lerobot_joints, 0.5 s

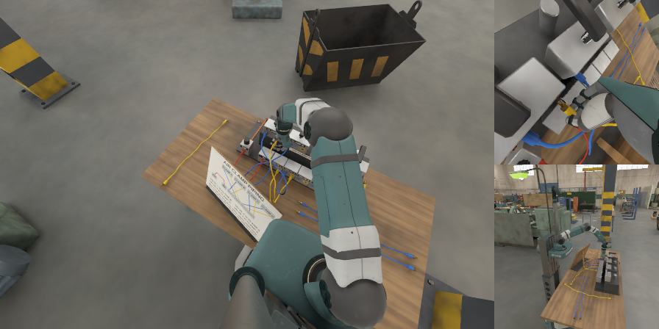R joints -39 65 73 51 126, 509 381 1000, -12 53 -84, -3 -85 -53, 8, tips 15 34 124, 22 59 125, 4 56 125. Torso joints 880. Base. Head 34 63. Camera -7 208 1811, 38 25 -89, 55 -83 0
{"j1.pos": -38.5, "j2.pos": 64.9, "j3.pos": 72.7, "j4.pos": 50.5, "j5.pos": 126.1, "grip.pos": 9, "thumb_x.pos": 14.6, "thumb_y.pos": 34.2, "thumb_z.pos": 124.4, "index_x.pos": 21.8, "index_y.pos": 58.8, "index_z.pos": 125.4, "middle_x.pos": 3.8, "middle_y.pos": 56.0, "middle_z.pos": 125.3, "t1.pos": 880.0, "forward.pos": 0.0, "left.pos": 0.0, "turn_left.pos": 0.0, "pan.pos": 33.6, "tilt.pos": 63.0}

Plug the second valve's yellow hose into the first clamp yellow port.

{"j1.pos": -37.3, "j2.pos": 65.4, "j3.pos": 71.7, "j4.pos": 47.5, "j5.pos": 123.9, "grip.pos": 0, "thumb_x.pos": 18.1, "thumb_y.pos": 58.1, "thumb_z.pos": 115.4, "index_x.pos": 20.3, "index_y.pos": 43.3, "index_z.pos": 119.5, "middle_x.pos": 4.4, "middle_y.pos": 48.1, "middle_z.pos": 121.7, "t1.pos": 880.0, "forward.pos": 0.0, "left.pos": 0.0, "turn_left.pos": 0.0, "pan.pos": 33.5, "tilt.pos": 63.0}
